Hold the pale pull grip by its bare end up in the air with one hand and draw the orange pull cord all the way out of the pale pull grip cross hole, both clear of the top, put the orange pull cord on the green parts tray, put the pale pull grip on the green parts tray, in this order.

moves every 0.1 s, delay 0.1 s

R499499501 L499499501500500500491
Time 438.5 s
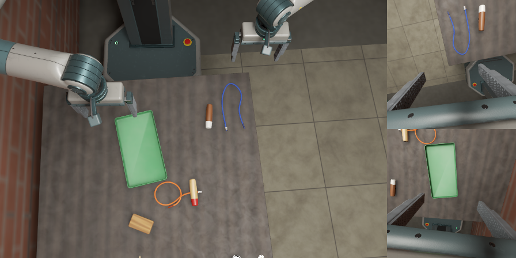C574 R442735327500600500400500498128e363676357 L551751380500600500400500498128e611697439

L495500495
L489502485499500500490
L480506470497500500500
L472509457496499499491
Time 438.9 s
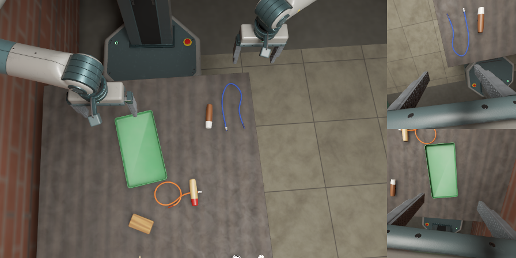C574 R442734327500600500400500498128e363676357 L550752378500600500400500498109e611696437

L467512448495499499500
L464513443495499500491
L463513442495499500500e474501443
L463513442494499500490
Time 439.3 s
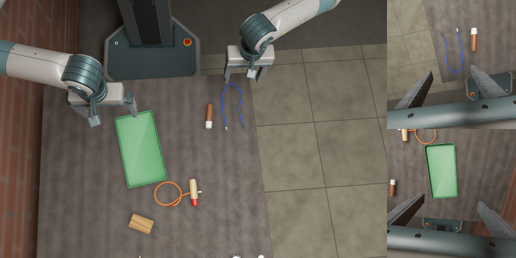C574 R442735327500600500400500498128e363676357 L540756360500600496400500497091e605697420

L463514442493499499500
L463514442493499500491
L463515441493499500500
L464516441493499500491
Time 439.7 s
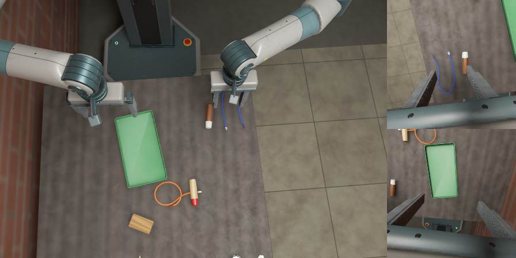C574 R442735327500600500400500498128e363676357 L528761341501599490400500496072e596698402

L465516441492499500500
L465517441492499499490e462509459
L465518441491498499500e462509462
L465519441490498499493
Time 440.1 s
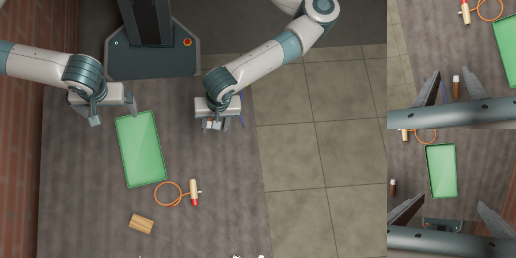C574 R442735327500600500400500498128e363676357 L517766322501598483400501495053e585701388

L467522441489498500500
L468523442488498500500
L472525446488498499500
L476525452487498499500
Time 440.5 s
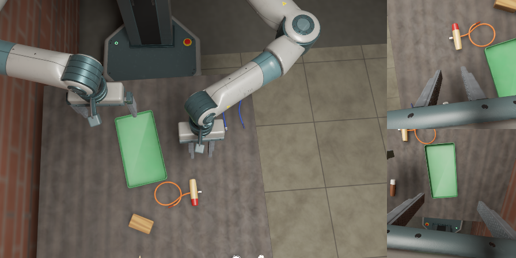C574 R442735327500600500400500498128e363677357 L507774302503596473400500492046e572705377

L482524463488498499500
L489521474488498500500e486515493
L495515484491499500500
hold
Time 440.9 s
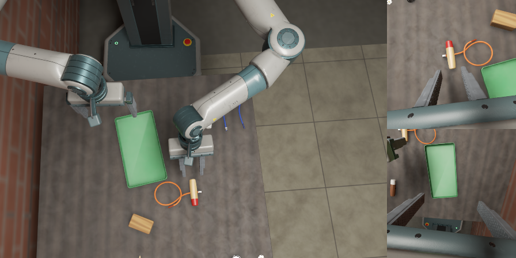C574 R442735327500600500400500498128e363677357 L501782290504592461401500490046e564711371

L500503498
hold
hold
hold
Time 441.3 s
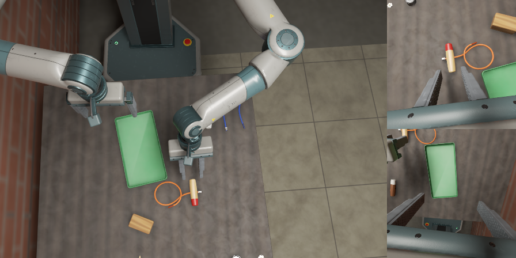C574 R442735327500600500400500498128e363676357 L501784289504591458401500490046e563712371

hold
hold
L499498501
L499497502
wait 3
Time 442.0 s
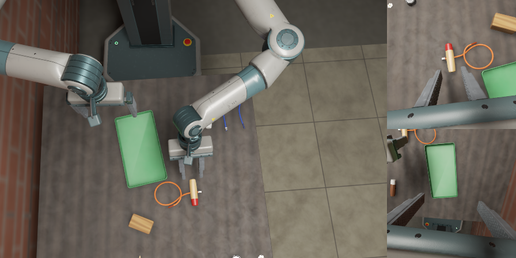C574 R442735327500600500400500498128e363676357 L501783289504591458401500490046e564712372

L500500500
L500506497
L500513494
L501523490
L501530488
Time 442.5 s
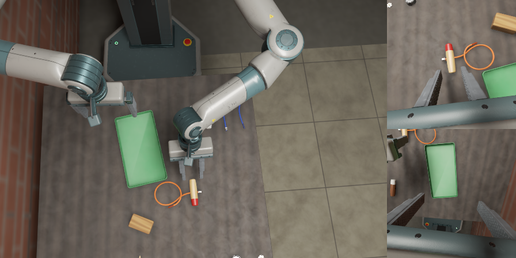C574 R442735327500600500400500498128e363676357 L501785288504591458401500490046e563713371

L501532490
L500528492499500499500
L501521495
L500514498
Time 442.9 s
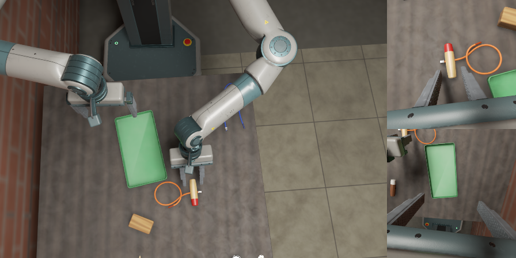C574 R442735327500600500400500498128e363676357 L502795284504591458401500490046e560719370

L500507499
hold
hold
L499499501500500500460
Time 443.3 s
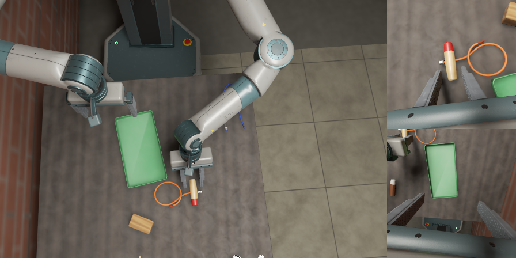C574 R442735327500600500400500498128e363676357 L502799283505590458401501489046e559721370

L499499501500500500460
L499499501500500500469
hold
hold
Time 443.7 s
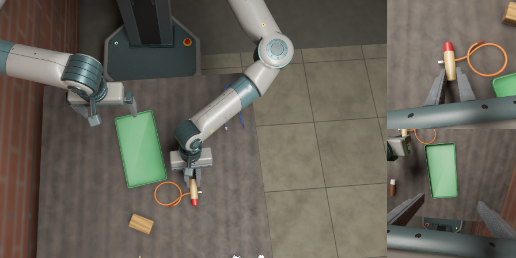C574 R442735327500600500400500498128e363676357 L502799283505590458401501489023e559721370

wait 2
R501493500501503499497 L500487501499501498507
R502487498502506497500 L501475502498504496500e501483497
R504479496502510496497 L502465502496508491500e502478497
R505476494503513495500 L503463502494512487500e500478496
R506474494503514495497 L503465502493514483500e500479497
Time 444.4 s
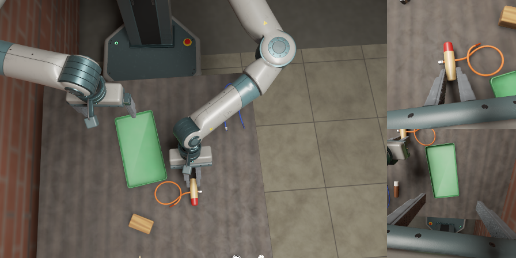C574 R443732326502600502400502504122e363675357 L502793283507589456400504493023e560717370

R507475493504514495500 L503465502492515482500e498479496
R508475493504514494497 L503466502492516482500
R508476493504514494500 L503466502492516482500
R508476493503514494497 L502466502492516482500
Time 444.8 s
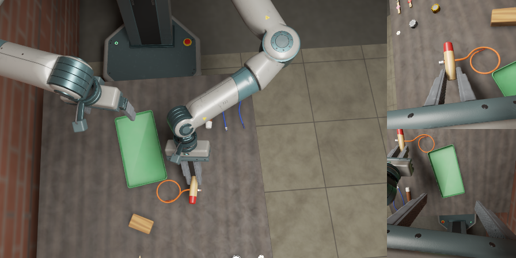C574 R445724324508600505402507519116e365672358 L503782284515583447403523508023e561710369

R507477493503514495500 L502466503492515481500
R508478492503514495497 L501466503492515481500
R508479492504514494500e508497499 L501466503492515482500e501479500
R509480492504514494497e507496500 L500466503492516482500
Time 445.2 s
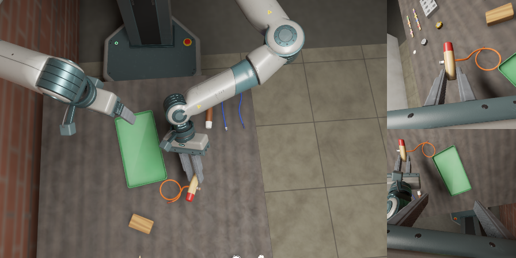C574 R448716321515599507407512535110e366670358 L504771284521574436413544522023e562704370

R509481493504515494500 L500466503492516482500
R509482493503515495497 L499466503492516482500
R510482492503514495500 L499467504492516482500
R510483492503514494497 L498466504492516482500
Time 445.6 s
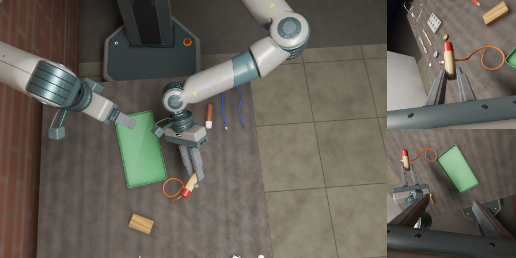C574 R451710318523597509415515551104e368668358 L504761285523564426429563532023e563697371

R510484491504514494500 L498467504492515482500
R510485492504514494497 L497466504492515482500e505481505
R510486492504514494500 L496467504492515482500e506479506
R511486492503514494497 L495467505492516482500e506479507
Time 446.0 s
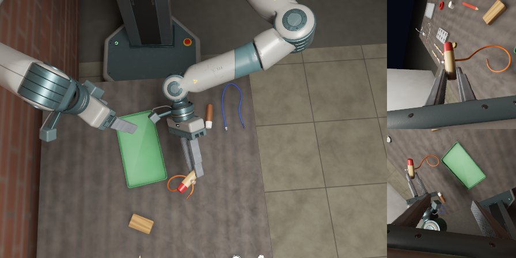C574 R455705315530595509425518564098e369667359 L504750286521552417449578537023e565691372

R511487491503515495500 L495467505492516482500e507481508
R511488491503515495497 L495467506492516482500e508482509
R512489491504514494500 L494468506492516482500e510483510
R512490491504514494497 L493468506491516482500e509482510
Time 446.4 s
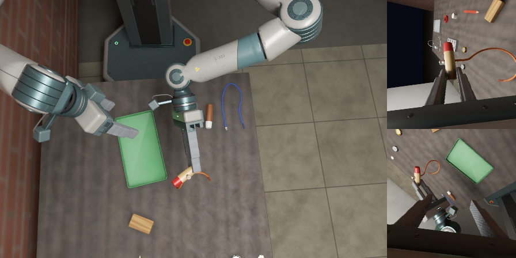C574 R458701312537593507438519576092e371666359 L503740287515541410473589536023e568684375

R511491491504514494500 L492468507491516482500
R511492491503514494497 L492468507492516482500
R512493491503514494500 L491468508492516482500
R513493491503515494497 L490468508492516482500
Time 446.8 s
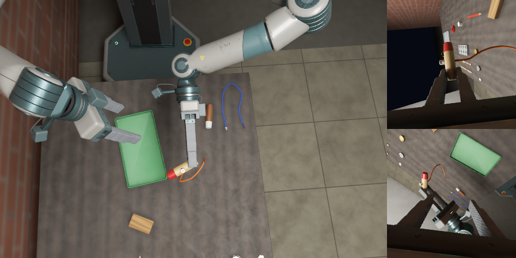C574 R462698309544590505452518586086e372666358 L501730289505530405498595530023e571678379

R513494490504515495500 L489469509492516482500
R513495490504514495497 L489469509492516482500e511482516
R513496490504514494500 L488470510492516482500
R513497490503514494497 L488470510492516482500e514491517
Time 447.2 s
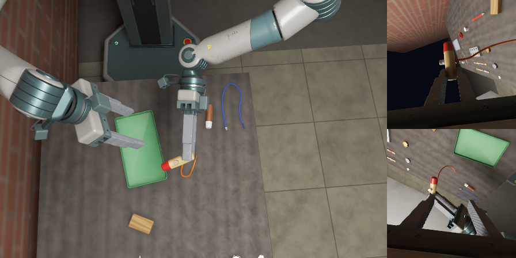C574 R467697305549587502468517593080e374666358 L497720291493522403523595520023e575672384

R513498490503514494500 L486470511491516482500e517496517
R513498490503514494497 L486470511491516482500
R513499490504514494500 L486471511491516483500
R511499492503512495497 L487475510493514485500
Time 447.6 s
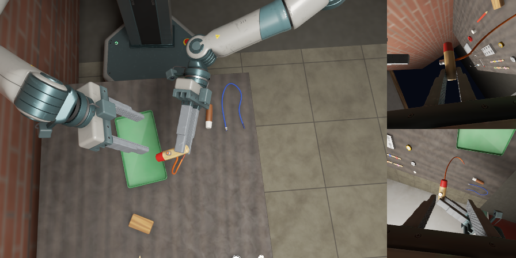C574 R472696301555584497484514598074e374667358 L494711294480516403544589506023e580668390

R508499494502510496500 L489481509495511488500e507494511
R505499497501506498497 L492488506e505498506
L495493504498504496500
R500499500500501499497
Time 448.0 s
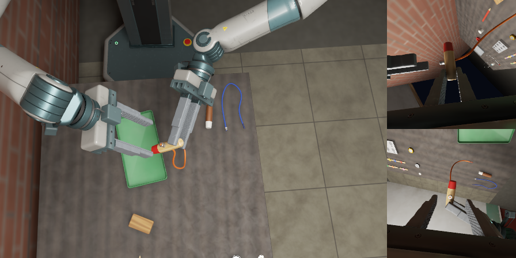C574 R475696299558581493496512599068e375667358 L490704297469514406557582494023e583665395

R499499501
R499499502500500500497 L499499501500500500500
R498499502500500500500
R499499502500500500497
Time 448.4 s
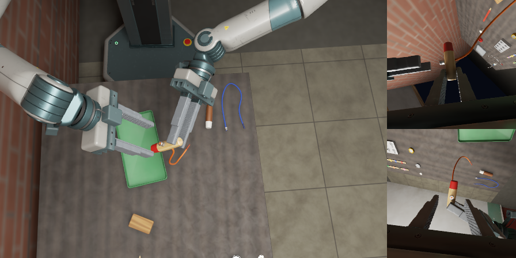C574 R476696299558581492497511599062e375667358 L490704297468514406558581492023e583666395

hold
R498498503500500500497 L498498501
hold
R497498503500500500497
